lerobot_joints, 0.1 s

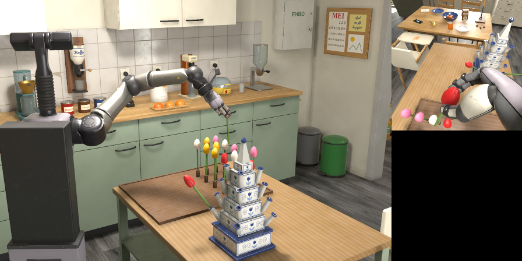R joints 122 24 -112 85 66 -61 63, 151 -694 381, 41 -52 -75, -91 -28 -30, 25, tips 13 18 105, 20 55 106, 6 56 106, -8 35 49. Torso joints 822. Base. Camera -1624 -547 833, 96 -1 -28, -1 -100 -1
{"j1.pos": 122.2, "j2.pos": 24.2, "j3.pos": -112.2, "j4.pos": 84.7, "j5.pos": 66.2, "j6.pos": -60.7, "j7.pos": 63.2, "grip.pos": 31, "thumb_x.pos": 12.9, "thumb_y.pos": 17.9, "thumb_z.pos": 104.7, "index_x.pos": 19.9, "index_y.pos": 54.6, "index_z.pos": 105.8, "middle_x.pos": 5.6, "middle_y.pos": 55.8, "middle_z.pos": 105.6, "ring_x.pos": -8.3, "ring_y.pos": 35.1, "ring_z.pos": 49.2, "t1.pos": 822.4, "forward.pos": 0.0, "left.pos": 0.0, "turn_left.pos": 0.0}

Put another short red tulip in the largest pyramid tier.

{"j1.pos": 122.5, "j2.pos": 24.7, "j3.pos": -112.2, "j4.pos": 84.4, "j5.pos": 66.3, "j6.pos": -60.7, "j7.pos": 63.1, "grip.pos": 12, "thumb_x.pos": 14.3, "thumb_y.pos": 25.5, "thumb_z.pos": 103.5, "index_x.pos": 19.3, "index_y.pos": 50.4, "index_z.pos": 104.8, "middle_x.pos": 5.5, "middle_y.pos": 52.4, "middle_z.pos": 104.6, "ring_x.pos": -8.3, "ring_y.pos": 35.1, "ring_z.pos": 49.1, "t1.pos": 822.4, "forward.pos": -19.7, "left.pos": -11.5, "turn_left.pos": 0.0}
